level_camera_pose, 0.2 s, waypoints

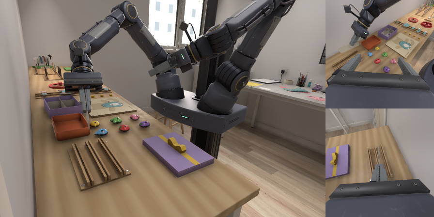R -216 199 544, 31 67 -68, -91 0 -41, 1. L -11 93 675, -83 53 18, 25 6 97, 110. Base. Camera 1115, 2 32 95, 100 -7 0
R446550386531567432409500459001 L497523419417553518525506597110 B500500500

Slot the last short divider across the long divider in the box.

R440549394520567428404500474000
